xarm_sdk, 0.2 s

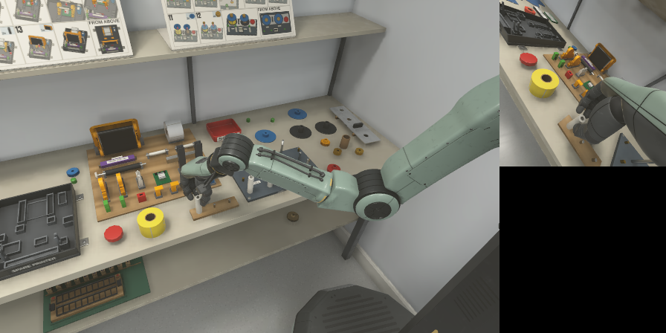R 353 574 77, 0 0 -100, 82 57 0, 23, tips 20 35 148, 31 77 150, 8 77 150, -13 48 80. Base. Camera -263 606 747, 72 -21 -67, -23 -97 6
arm.set_servo_cartesian([353.2, 574.3, 76.5, 180.0, 0.0, 125.1])
arm.set_gripper_position(166)
arm.move_thumb(19.7, 35.1, 148.3)
arm.move_index(30.5, 76.8, 150.0)
arm.move_middle(8.0, 76.8, 149.5)
arm.move_ring(-13.4, 48.2, 80.0)
base.move(0.0, 0.0, 0.0)

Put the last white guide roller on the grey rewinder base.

arm.set_servo_cartesian([353.3, 574.5, 69.0, 179.9, 0.0, 125.1])
arm.move_thumb(19.7, 35.3, 148.3)
arm.move_index(30.3, 77.5, 150.1)
arm.move_middle(8.1, 76.7, 149.6)
arm.move_ring(-13.4, 48.2, 80.1)
